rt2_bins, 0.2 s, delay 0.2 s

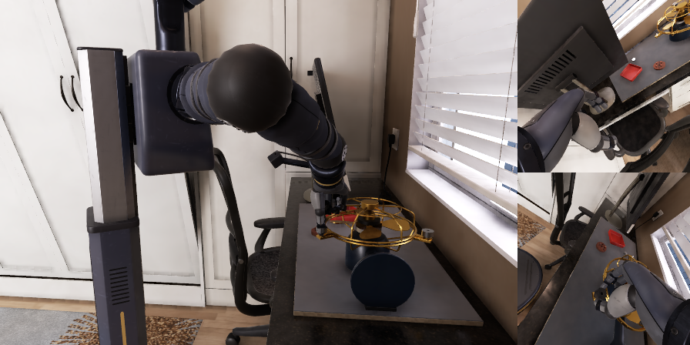R 333 -286 144, 0 0 -100, 64 77 0, 10, tips 15 29 124, 15 64 125, 6 45 63, -10 43 56, -22 42 51. L 410 321 326, 0 0 -100, -87 49 0, 56, tips 15 -11 125, 24 -82 125, 6 -82 125, -10 -40 66, -22 -39 59. Base. Camera -117 -932 454, 41 89 -23, 91 -42 -2

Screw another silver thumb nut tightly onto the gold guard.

0 128 128 128 128 128 130 231 126 122 130 127 134 130 128 128 128 128 128 128 128 128 128 128 128 128 128 128 128 105 128 128 128 128 128 128 128 128 128 128 128 128 128 128 128 128 128 128
